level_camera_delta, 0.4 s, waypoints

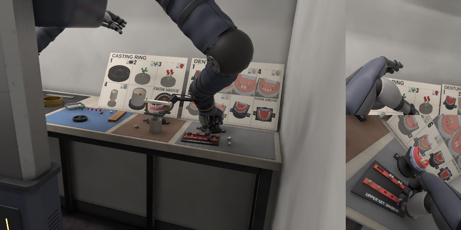R 147 384 945, 18 98 -6, 30 0 95, 0, tips 15 40 123, 17 56 125, 6 44 69, -10 41 61, -22 40 55. L -221 15 1253, 81 55 18, 2 29 -96, 96, tips 15 12 123, 21 -106 124, 4 -106 125, -13 -107 122, -28 -104 102. Base. Camera 410, 1 31 95, 100 -3 0

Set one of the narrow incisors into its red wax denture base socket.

R503463507501493500500t501502500i500497499m500500500r499501499l500500500 L500500500 B500500500
